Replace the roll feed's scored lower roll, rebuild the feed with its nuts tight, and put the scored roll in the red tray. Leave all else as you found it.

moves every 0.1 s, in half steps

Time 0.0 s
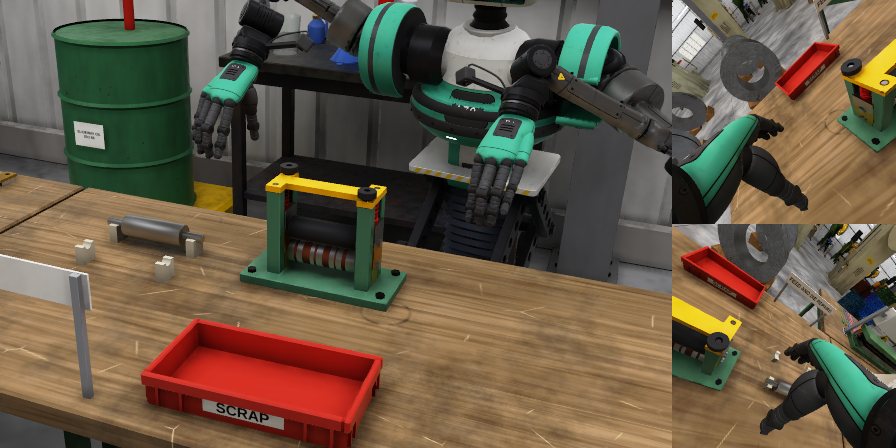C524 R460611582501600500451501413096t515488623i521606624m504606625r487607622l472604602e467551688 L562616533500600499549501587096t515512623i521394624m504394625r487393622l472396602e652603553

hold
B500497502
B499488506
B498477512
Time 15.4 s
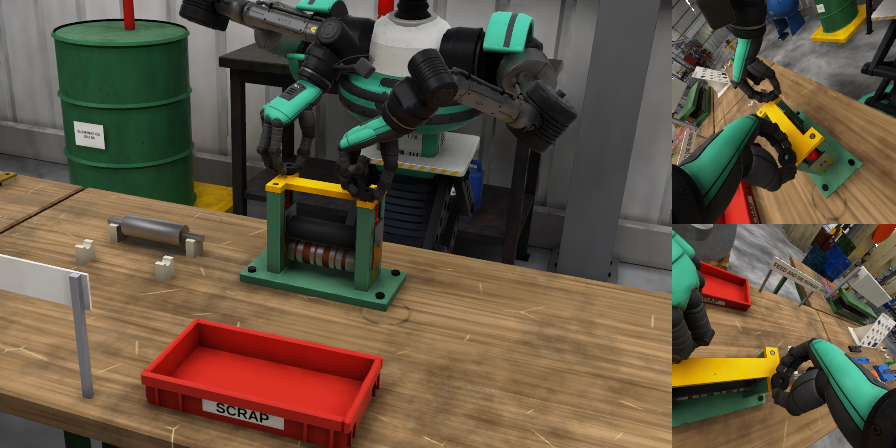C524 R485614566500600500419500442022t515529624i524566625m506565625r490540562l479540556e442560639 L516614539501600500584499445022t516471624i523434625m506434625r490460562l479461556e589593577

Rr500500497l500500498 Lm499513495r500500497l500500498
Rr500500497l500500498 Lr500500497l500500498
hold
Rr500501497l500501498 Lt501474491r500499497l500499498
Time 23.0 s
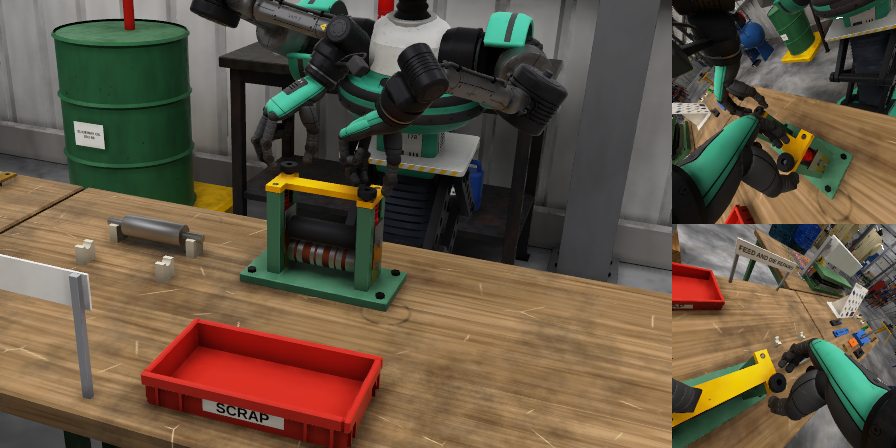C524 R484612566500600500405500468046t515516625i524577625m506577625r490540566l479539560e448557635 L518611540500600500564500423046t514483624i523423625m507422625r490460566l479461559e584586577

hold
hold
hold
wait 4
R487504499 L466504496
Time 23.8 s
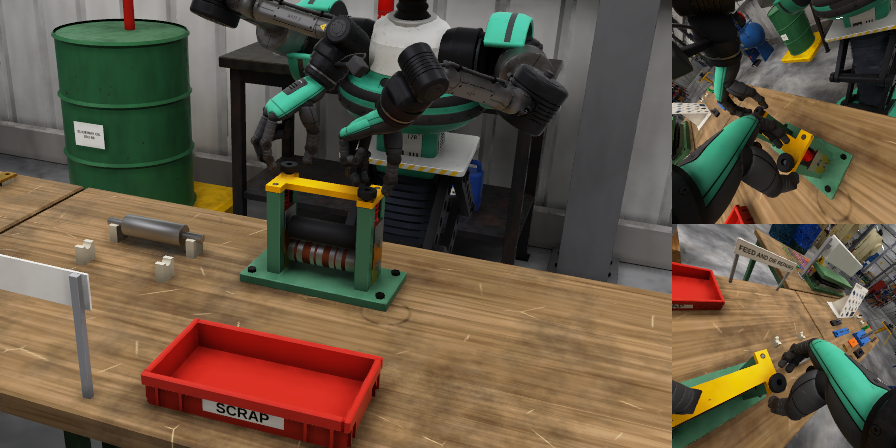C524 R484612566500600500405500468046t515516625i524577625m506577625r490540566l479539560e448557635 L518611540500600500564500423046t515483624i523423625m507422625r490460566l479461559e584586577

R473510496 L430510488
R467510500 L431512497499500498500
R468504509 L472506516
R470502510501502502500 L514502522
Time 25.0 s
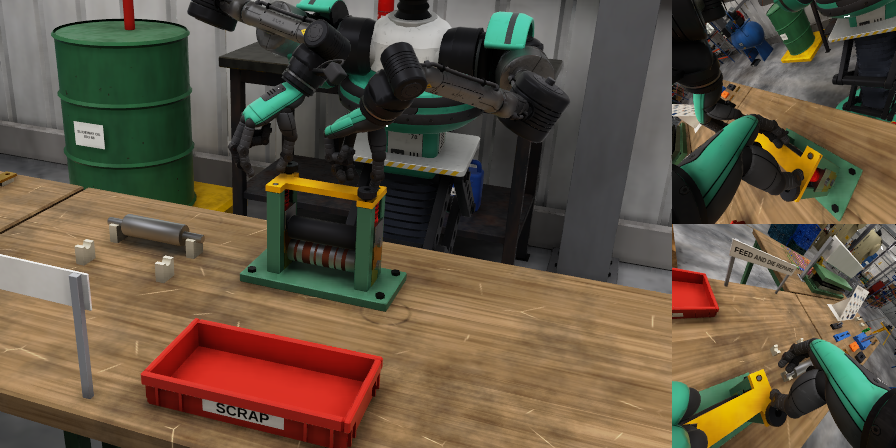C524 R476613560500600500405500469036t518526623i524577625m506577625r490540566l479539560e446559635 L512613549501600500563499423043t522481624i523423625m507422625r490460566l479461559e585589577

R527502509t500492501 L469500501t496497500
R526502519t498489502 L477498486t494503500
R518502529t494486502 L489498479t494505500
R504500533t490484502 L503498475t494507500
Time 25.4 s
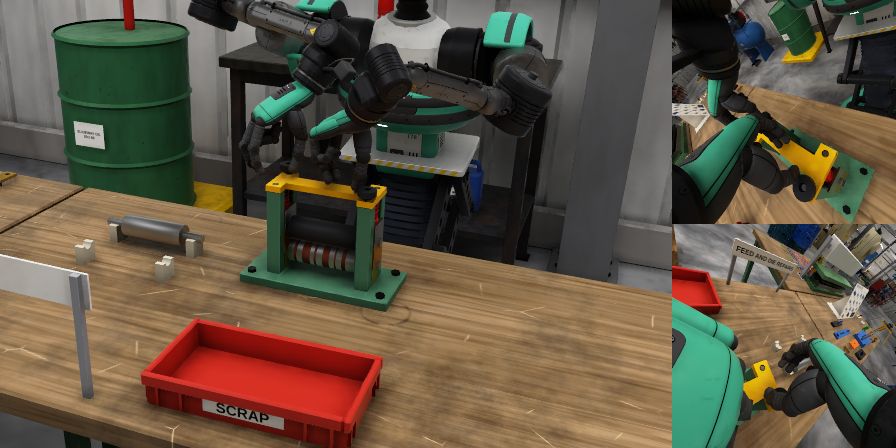C524 R480613563500600500405500469042t527520624i524577625m506577625r490540566l479539560e447558635 L507613546500600500563500423037t518475623i523423625m507422625r490460566l479461559e578587578

R490500533t488485501 L513498472t494510501
R475500523t487493500 L523500476t496514502
R468500509t488502499 L532500484t499518502
R470500493t491508499 L537502495t503520502
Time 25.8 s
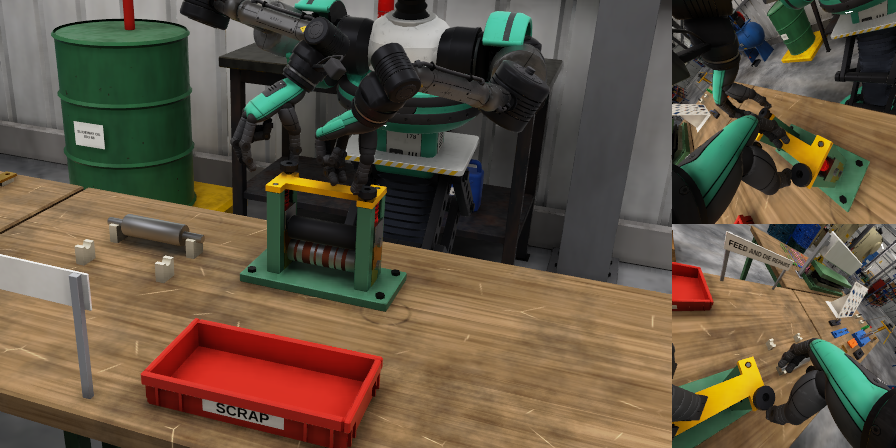C524 R475613567500600500405500469057t510505624i524577625m506577625r490540566l479539560e443559638 L510612543500600500563500422039t504476623i523423625m507422625r490460566l479461559e577586578

R478500481t495511500 L536504508t508520502
R491498475t501510500e505498497 L527506520t515516502
R503498475t504508500e516496487 L511506528t519506502
R514498477t509506501 L492502529t514496501
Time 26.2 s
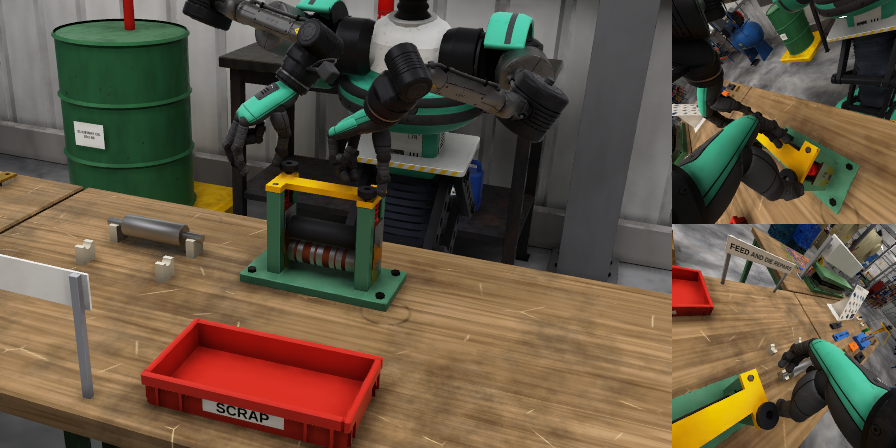C524 R473613562500600501405500468042t503520623i524577625m506577625r490540566l479539560e444559637 L514612547501600499563499423059t518497625i523423625m507422625r490460566l479461559e585589577

R522498483t512502501 L478500521t507493500
R530500490t513496502 L472500508t499490500
R535502503t511492502 L475500495t496489500
R536502515t508487502 L479500482t490488500
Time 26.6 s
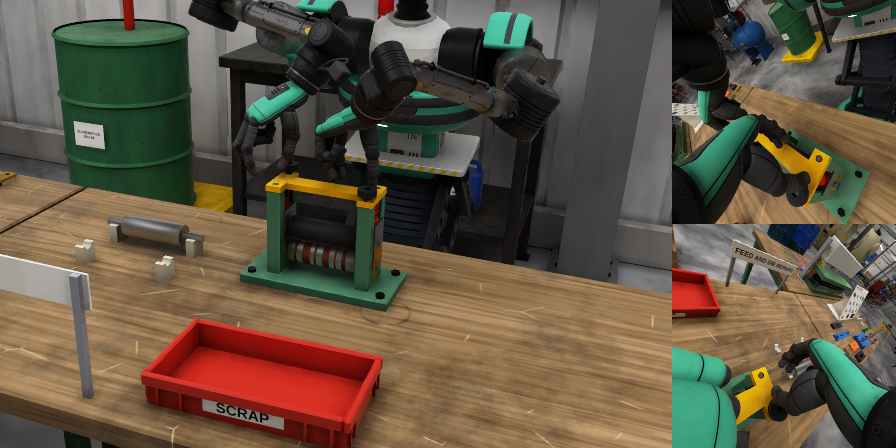C524 R478613561500600500405500469032t521531623i524577625m506577625r490540566l479539560e447559635 L509612548501600500564500423049t531487624i523423625m507422625r490460566l479461559e582589577

R537502524t503482502 L485500474t486491500
R529502527t496481502 L498502468t483497500
R522496524t494486501 L514502470t486505500
R516494514t494498500 L527502471t488510501
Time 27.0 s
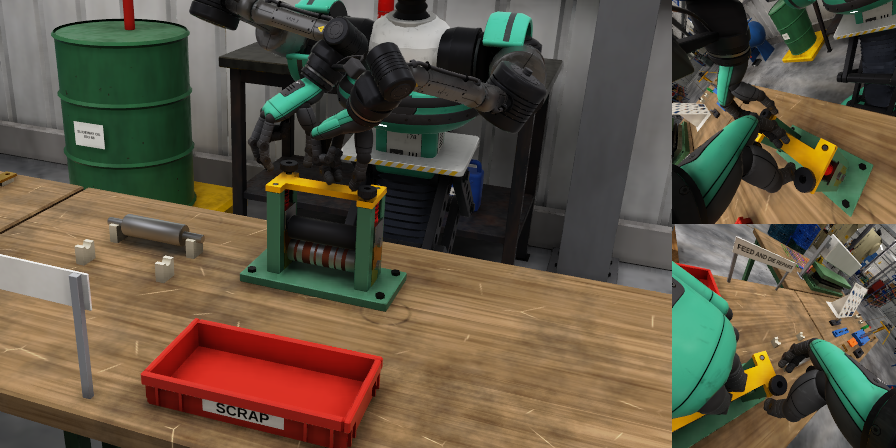C524 R484613566500600500405500469052t519510625i524577625m506577625r490540566l479539560e448558634 L508612543501600500564500423032t513470622i523423625m507422625r490460566l479461559e576586578

R509496503t495504500 L539502472t492515502
Rt497506499 L545500478t498518502e527496494
R503498501 L548496490t505518502e542500492
Rt500502500 L537490502t508509501
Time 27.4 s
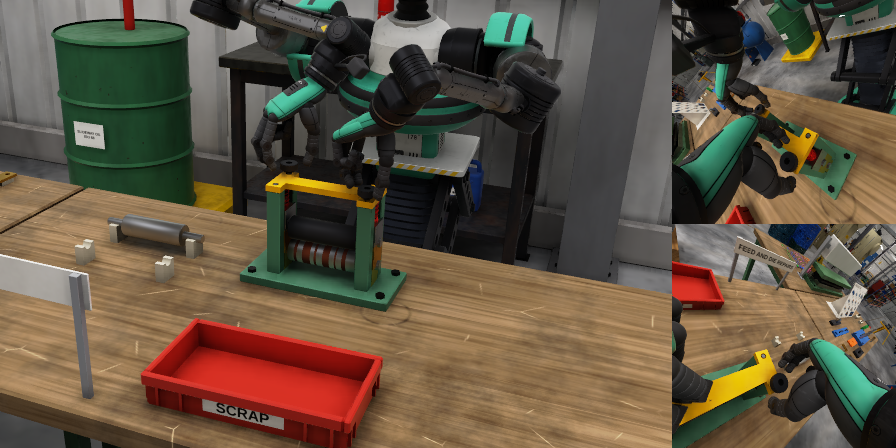C524 R485612566500600500405500469047t515516624i524577625m506577625r490540566l479539560e448558634 L517611540500600500564500423050t509488624i523423625m507422625r490460566l479461559e581585577

L519494504t507499501
R498498501 Lt505495500
hold
Lt501497500
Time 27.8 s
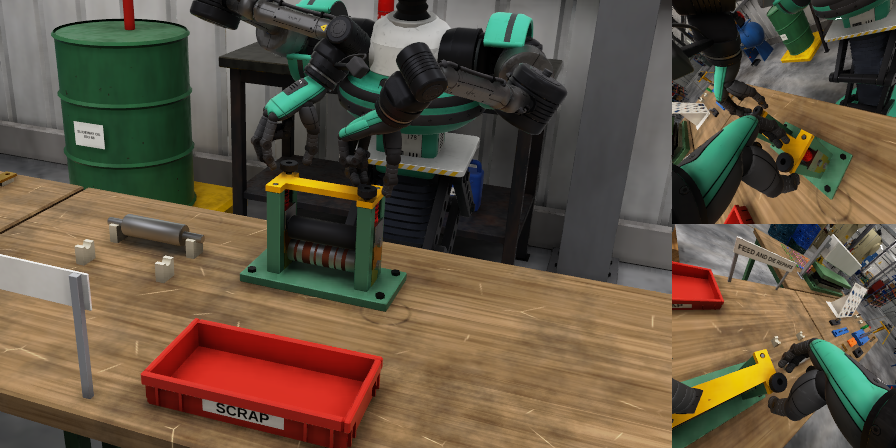C524 R484612566500600500405500469046t515516625i524577625m506577625r490540566l479539560e448558634 L518611540501600500564500423047t515485624i523423625m507422625r490460566l479461559e584586577

hold
hold
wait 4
L500500500
hold
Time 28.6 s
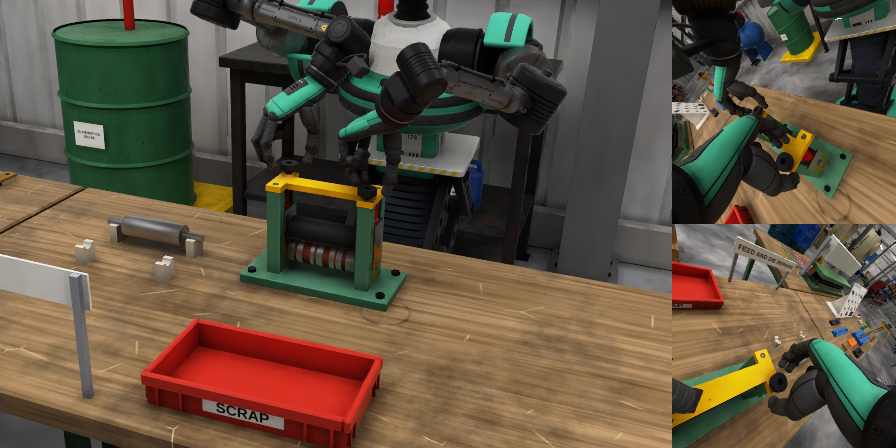C524 R484612566500600500405500469046t515516625i524577625m506577625r490540566l479539560e448558634 L518611540501600500564500423046t515484625i523423625m507422625r490460566l479461559e584586577

L498500501
hold
hold
R495502474 L480504487
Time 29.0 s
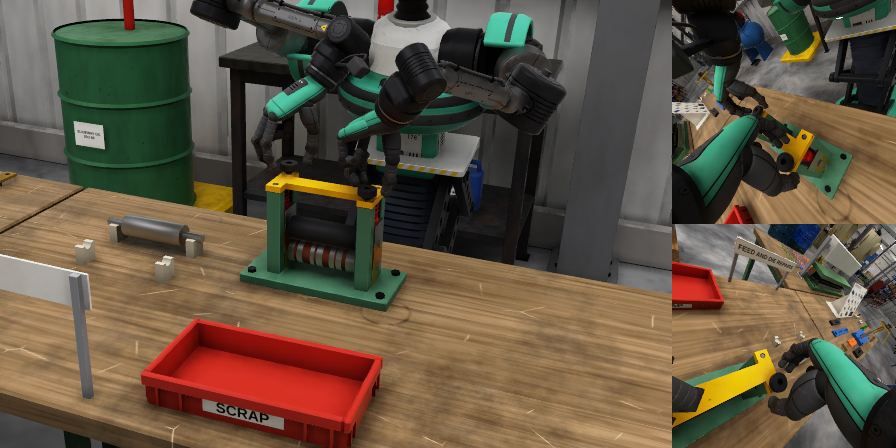C524 R484612566500600500405500469046t515516625i524577625m506577625r490540566l479539560e448558634 L518611540501600500564500423046t515484625i523423625m507422625r490460566l479461559e584586577

R488506448e521504481 L460508478
R468508447e514502489 L464506499
R450504463499500498500e496504500 L483502525498500501500
R441500490 L507500529
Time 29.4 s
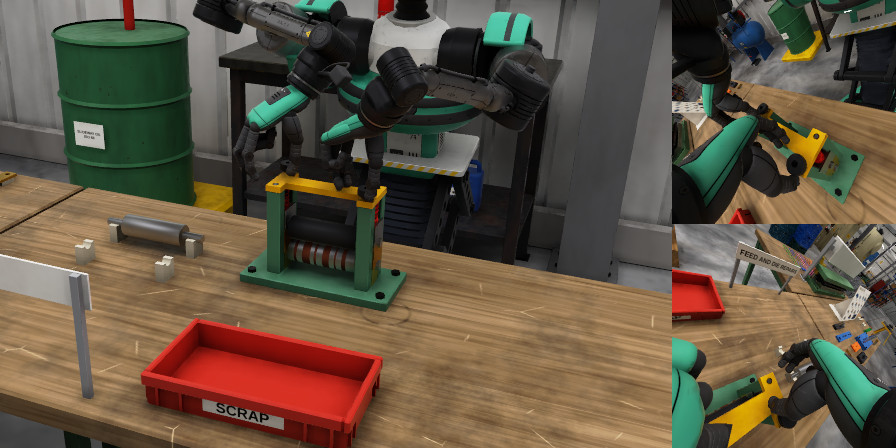C524 R477614556501600501405501469046t515516625i524577625m506577625r490540566l479539560e450559632 L512613541500600500564500423050t512488625i523423625m507422625r490460566l479461559e577585578

R448496515 L518496524
R478498529 L515498526t505495500
R511498528 L504496533t506492500
R529498515 L493498533t506489500
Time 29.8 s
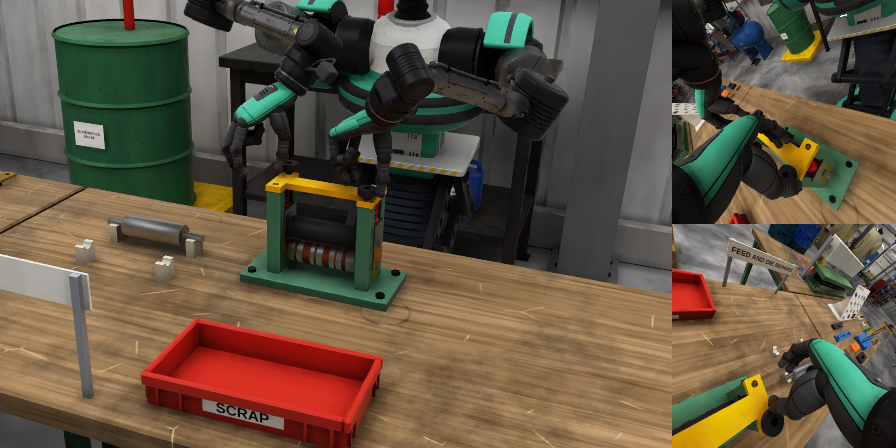C524 R474613560500600500405500469042t516520624i524577625m506577625r490540566l479539560e445559636 L515612546500600499564499423055t516492625i523423625m507422625r490460566l479461559e585588577

R530498502 L482498528t503486499
R531500504 L473498517t499485499
R532500513t498489501 L469498508t495488498
R536500522t495486501 L471498495t492492499
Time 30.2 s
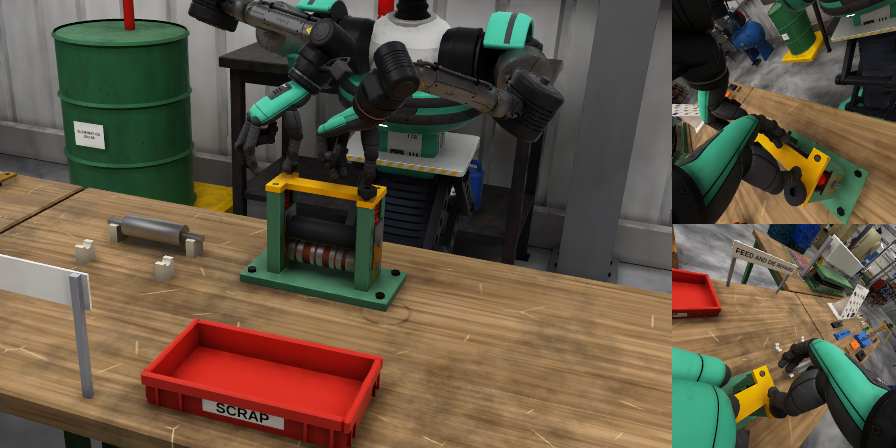C524 R479613561500600499405500469036t522526624i524577625m506577625r490540566l479539560e447559635 L509612548500600500564500423039t519476623i523423625m507422625r490460566l479461559e583589577

R536500529t491483501 L479498482t492498499
R528498529t488485500 L492496477t495502500
R519492521t493495499 L504498476t497506501
R509494511t500503500 L512498478t499508501
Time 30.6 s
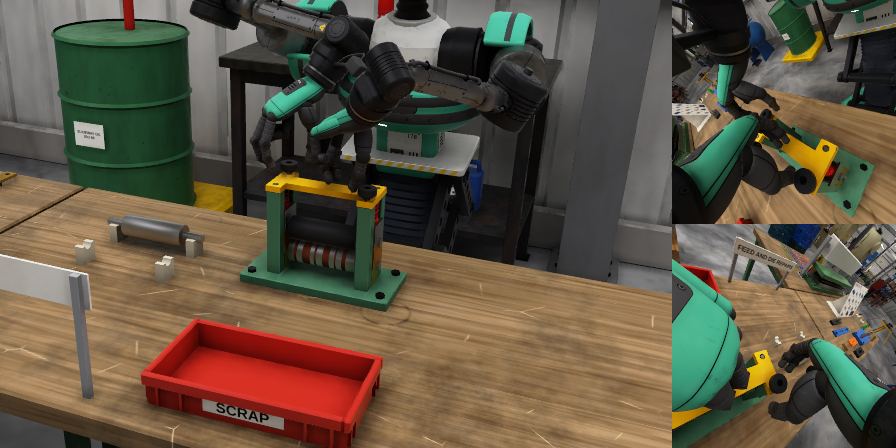C524 R484612566500600500405500469052t512510624i524577625m506577625r490540566l479539560e448558635 L508612544500600500564500423036t513473623i523423625m507422625r490460566l479461559e576586578

Rt503506500 L522500479t500510502
L532502479t502513502
Rt502503500 L539500480t505515502
L546498490t509514502
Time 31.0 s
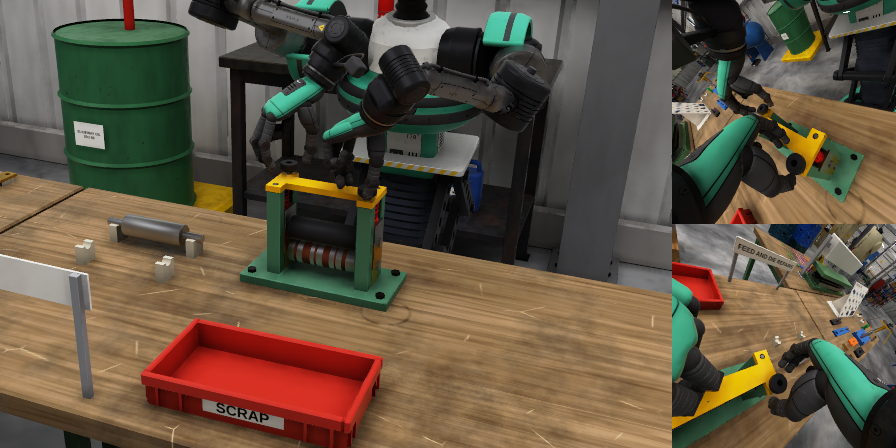C524 R484612566501600500405501469047t515516624i524577625m506577625r490540566l479539560e448558635 L514612540500600500563500423048t512486624i523423625m507422625r490460566l479461559e578585578

L542492502t508507501
L525494505t502498500
Lt499495500
L498500501
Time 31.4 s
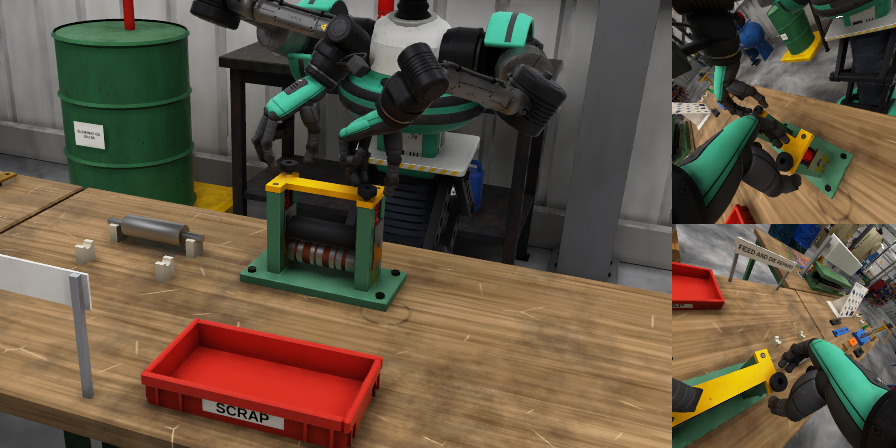C524 R484612566500600500405500469046t515516624i524577625m506577625r490540566l479539560e448558635 L518611540500600500564500423048t516486625i523423625m507422625r490460566l479461559e584587577

L500500500
R503500501
hold
hold
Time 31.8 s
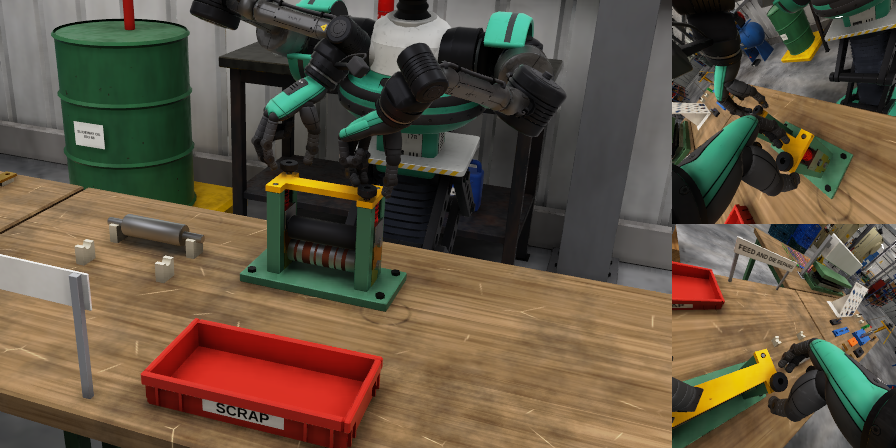C524 R485612566500600500405500469046t515516624i524577625m506577625r490540566l479539560e448558634 L518611540500600500564500423046t515484625i523423625m507422625r490460566l479461559e584587577

hold
R500504500t500502500i500498500m500497500 L491504494t500497500i500503500m500503500
R503508501t500508500i500492500m500492500e504494500 L486506490t500491500i500508500m500509500
Rt500511500i500489500m500488500e504494500 L488504493t500488500i500512500m500512500
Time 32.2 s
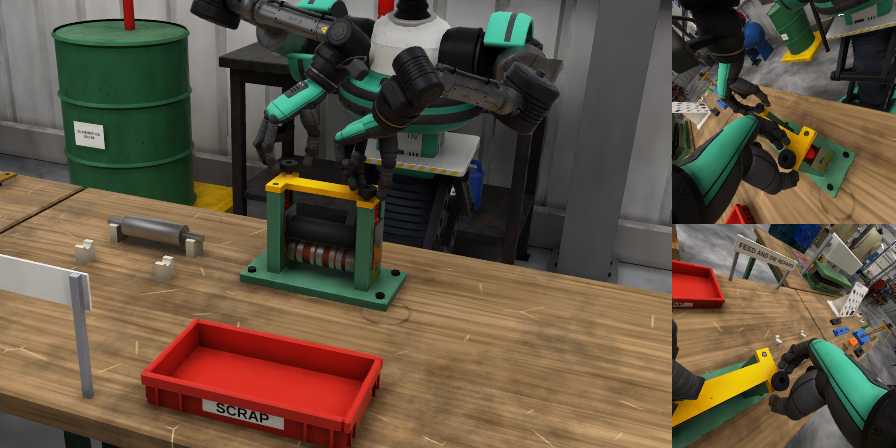C524 R485613566500600500405500469037t515520624i524572625m506572625r490540566l479539560e448558634 L516612539500600500564500423036t515479625i523428626m507428626r490460566l479461559e581586577

Rt500511500i500489500m500488500 L496502498500500500500t500487500i500512500m500513500
Rt500510500m500495500 L500500500t500496499i500502499m500502499
Rt500499500i499500500m500499499 Lt501491497i500503499m499503498r500500498l500499499
Rt501504498i499498499m500496498r500500499l500501498 Lt501484495i499506498m499506497r500500497l501500497
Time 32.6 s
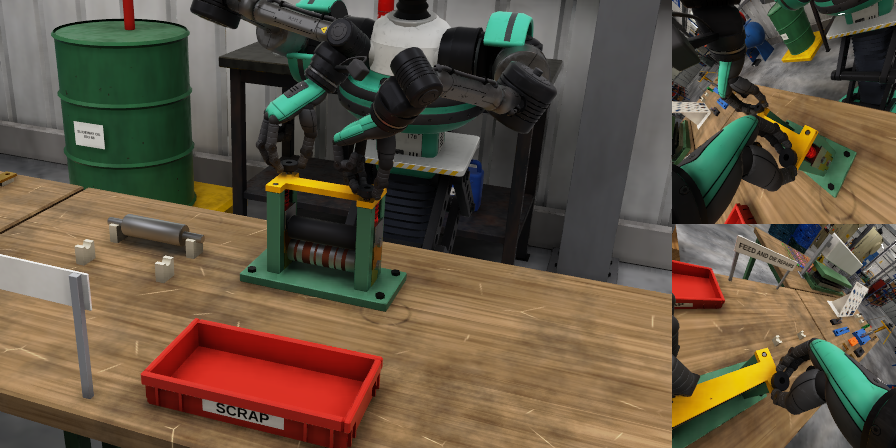C524 R485613566500600500405500469026t515527625i524567626m506567626r490540566l479539560e448557634 L516612539500600500564500423024t515473624i524434625m506434625r490460565l479461559e580586577

Rt501511496i499494498m500492497r500500497l501500497 L500498500500498500500t501481494i499509498m499508497
R501498502500494500500t501516495i499491497m500491496l501500497 L499496503500494500500t501483495r500500497l501499497
R501494502500480500500t501514496i499492498r500500497l501500497 L499494503500480500500t502482495i499509497m500508497r500500497l501500497
R500494500498444501500t501515496i499491498m499490497r500500497 L498494501500444500500l500500498e573520491
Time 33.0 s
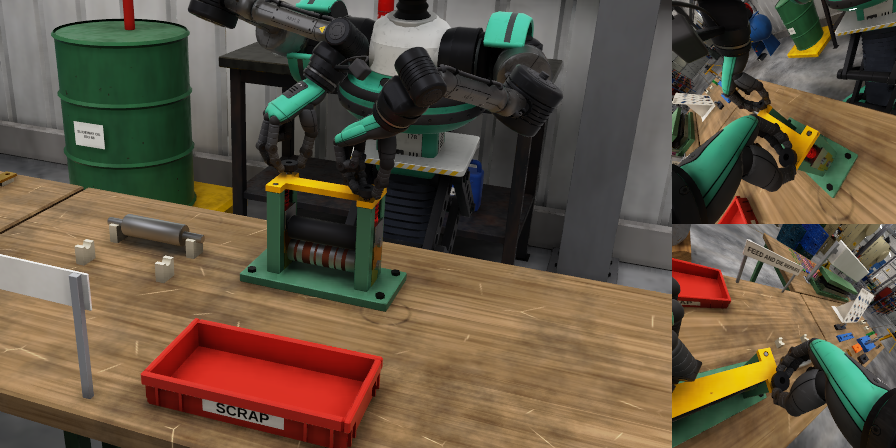C524 R485614566500600501409500458022t515529623i524566625m506566625r490540562l479539556e447557635 L516612538501600500572500431022t515472624i524435625m506435625r490460561l479461555e582587577

R500494500498408501500l500500498 L500496500498408501500r500500497l500500498
R501492502497390499500r500500497l500500498e427518571 L501496502498390501500
R501494502497386499500l500500498e432522575 L499494503500386500500
R499494503498386501500 L499496503500386500500t501482495r500499498l500499498
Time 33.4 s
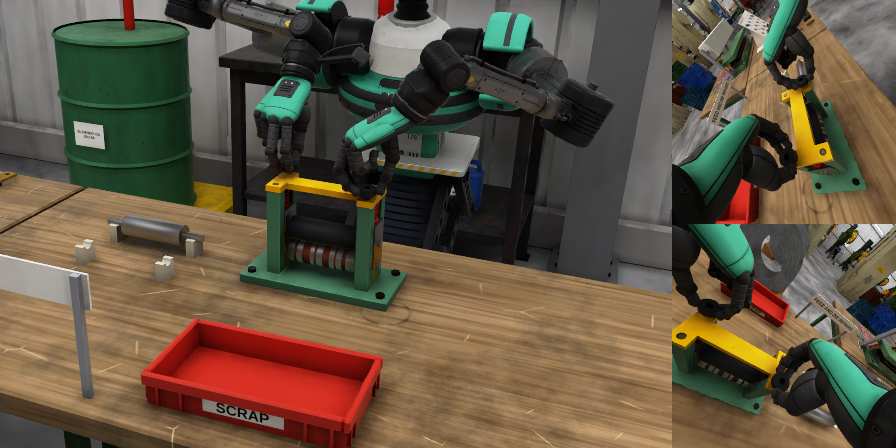C524 R485613566500600501467501405022t515528624i524565625m505565626r490540559l479539554e433561649 L516612538501600500600499504022t515472624i524435625m506435625r490460559l479460553e605591577

R498494501498388501500r500501497l500501498 L499496503498388501500
R500494500497394499500 L499496503498394501500
R500494500499400498500 L499494503500398500500i498509498r500499499l500499499
R500494500499402498500 L500494500500400500500
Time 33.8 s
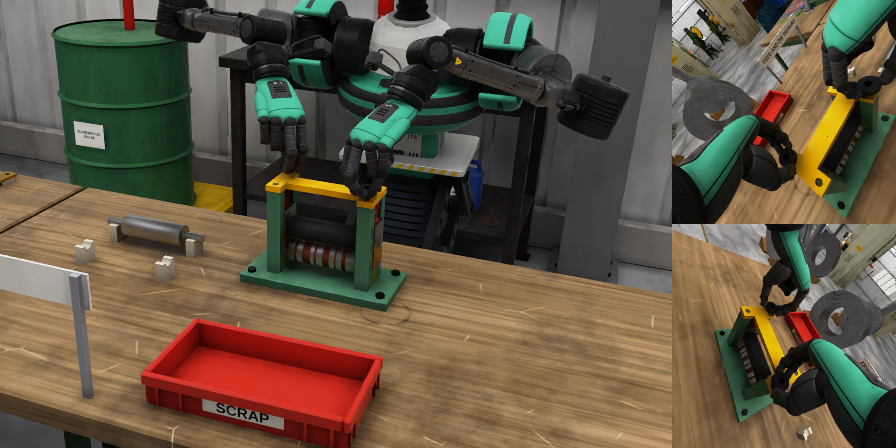C524 R485613566500600501543501410022t516528624i524565625m505565626r490541557l479540552e425570657 L516612539501600501569499573022t515472624i524435625m506435625r490459557l478459551e612589578

R500494500497402499500m501491496r499501499l500501499 L500496500498400501500e464474492
R498494501498398501500e513544461 L500496500500398500500t502482494r499499499l500499500
R500496500500392500500 L500494500499392498500
R500496500500388500500t499516495r500502499 L500496500499386498500e406472494
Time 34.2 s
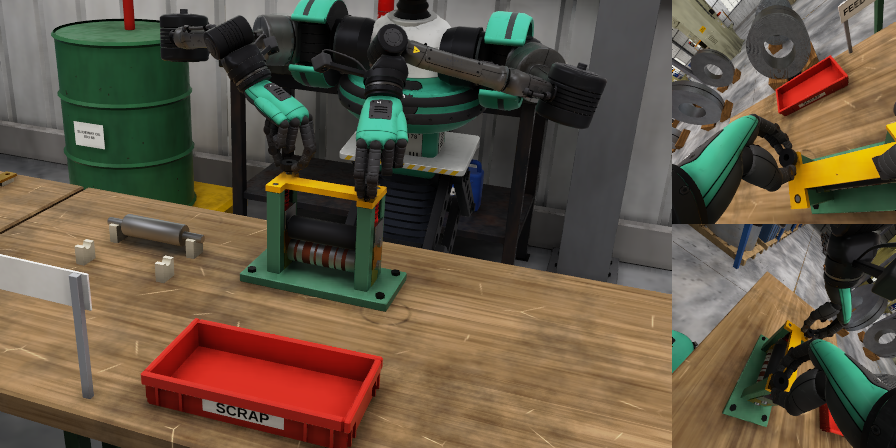C524 R485613566500600500594500465022t517528624i524565625m506565626r490542556l478541551e428579649 L516612539499600500499500600022t514472624i524435625m506435625r490458556l478458551e601584577

R501496502500386500500 L501496502501384497500e402444504
R501494502500406500500 L503494501501406497500e421432510
R501494502500448500500 L503492501500450496500e457452511
R502494503 L503490501e483474506
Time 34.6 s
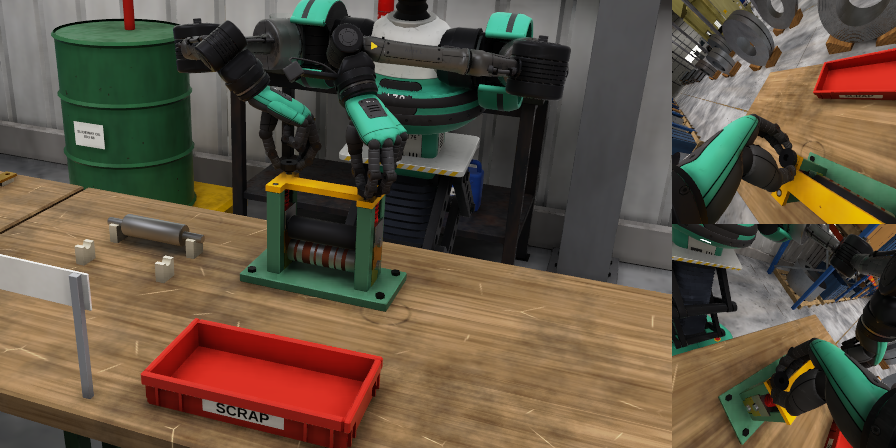C524 R485613566501600499598499518022t517529624i524565625m507565626r490543556l478541551e437581636 L516612539500600500448500586022t514472624i524436625m506435625r490458556l478458551e586574578

R502492503
Rt498515495l500501500 Lt504481495m500507498r500499499
hold
hold
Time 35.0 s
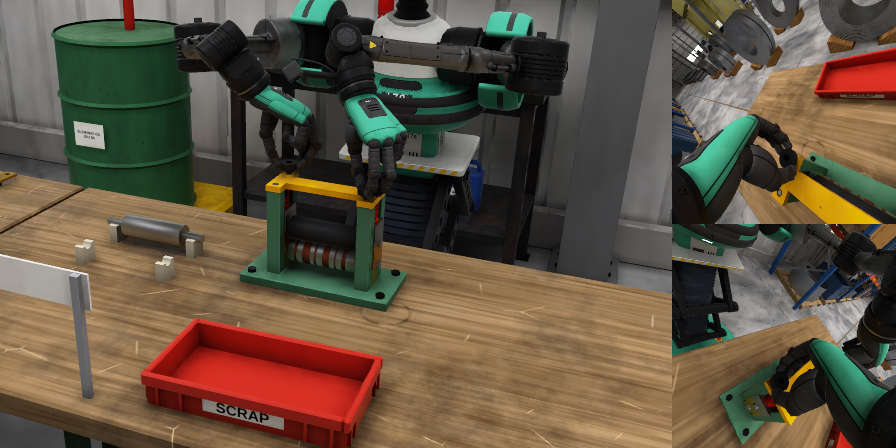C524 R485613566500600500598500518022t516528624i524565625m507565626r490543556l478542551e438581636 L516612539501600500448500585022t515473624i524436625m506436625r490457556l478458551e585572578

hold
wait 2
R499494503500502500500t499509498i499496499m500495498 L500492500500502500500t502489497i499505498m500504498
R499494503500512500500t500501500i500499500m500499500 L498492501500510500500t500499500i500501500m500501500e509482503
R499494503500550500500t500499500i500501500m500501500 L498494501501550502500t500501500i500499500m500499500e546476501
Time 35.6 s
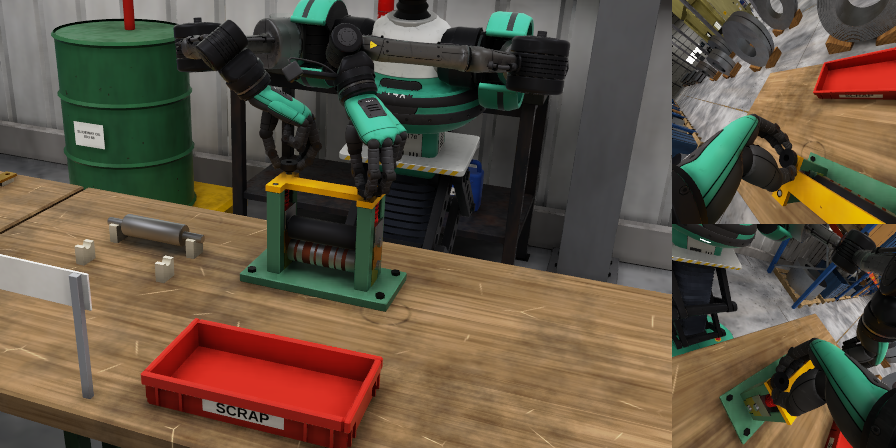C524 R485613566500600500599500514024t515527624i524566625m507566626r490543556l478542551e437581637 L516612538501600500451500587023t515474625i524436625m506435625r490457556l478458551e586571578

R498494504500590500500t500499500i500502500m500501500 L498494501501592502500t500501500i500498500m500498500
R498500504500612500500t500498500i500502500m500502500e444484579 L500502504503612501500t500501500i500497500m500498500
R500504500502614499500t500497500i500502500m500502500 L502508503503614501500t500502500i500496500m500497500
R500506500501608497500t500494500i500507500m500506499r500499502l500499501 L503508501501610502500t500507499i500492500m500492499r500501502l500501501
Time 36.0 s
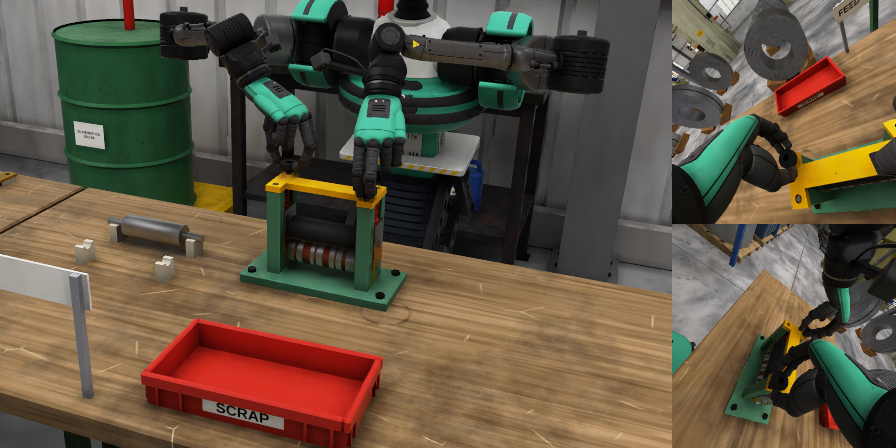C524 R484612566499600501582501443029t515525624i524569626m507569626r490543556l478542551e426578651 L516612539501600501522499597028t515476625i524433625m506432626r490457556l478458551e605572578

R500504500499604498500i499507499r500498506l501498505e483464544 L500504500501604502500t500505499m500492499r500502506l501502505
R501500502499600498500t500496500i499504499r500499504l501497505 L500500500501602502500m500495500r500501505l500501503
R503498501500600500500i500501500m500501500r500497504l500499504 L501500502501600502500r500501503l501502505
R503500501502602499500r500498504l500500503 L503500501501602502500r500500502l501501504
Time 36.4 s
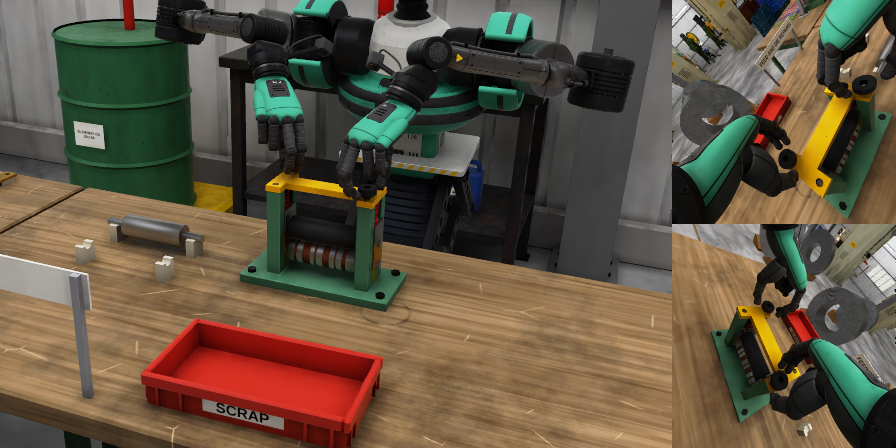C524 R484613567500600500522500402040t515520624i524575625m507575626r490541561l478539556e425570657 L516612539501600500583499556040t515481624i524426625m506425625r490459561l478460555e614579579

R502500499502602499500e532462461 L502500499504604502500m500501500r500500502l501501504
R502500499502606499500 L499500498504606502500r500500502l500500502
R500500500503610501500r500500502l501500501e558464432 L499500498501610502500r500500502l500500502
R500502500503612501500 L500502500501612502500r500500502l500500501
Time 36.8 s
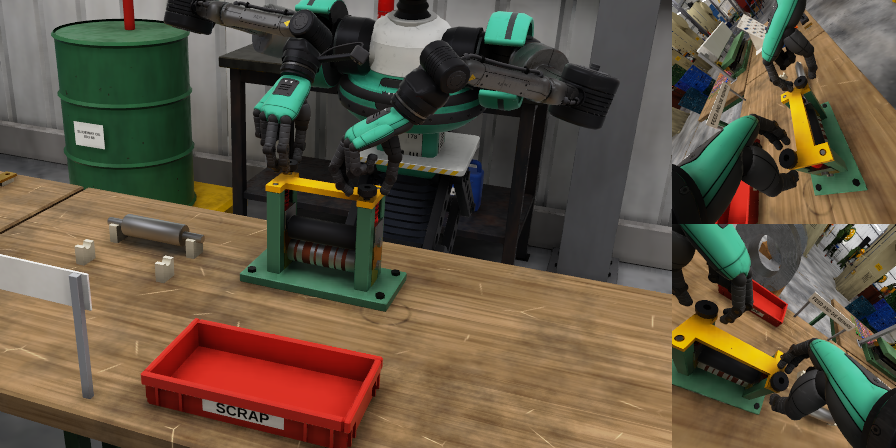C524 R485613566501600500447500415040t515520624i524575625m507575626r490539564l478540558e434563647 L516612539501600500598499481040t515481624i524426625m506426625r490459564l478461559e604585577

R500502500503612501500l500500501e575476428 L498500501501610502500r500500502e384484497
R501502502503602501500r500501501l500499501e580466439 L498498501500600500500
R502498503504562502500 L499496503498562501500r500501501
R502498503501522502500 L500498504499524498500
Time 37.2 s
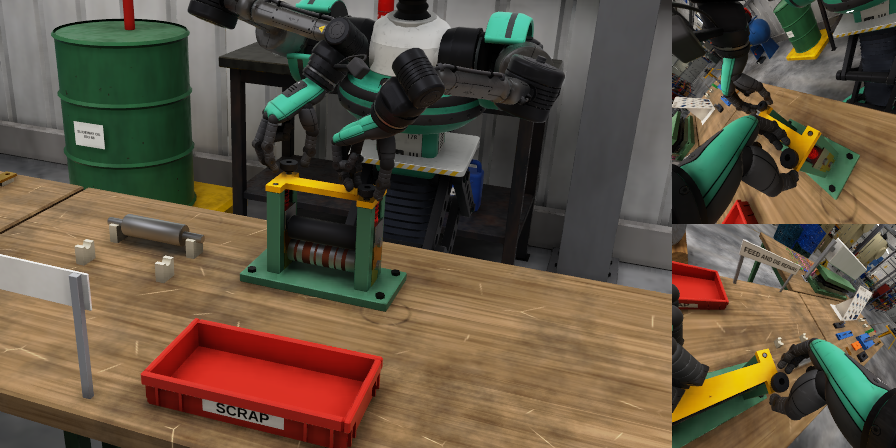C524 R484613566500600500406500467040t515520624i524575625m507575626r490540566l478539559e447558635 L515612539499600501565501424040t515481624i524426625m506426625r490459566l478461560e582581577

L503498501
hold
hold
hold
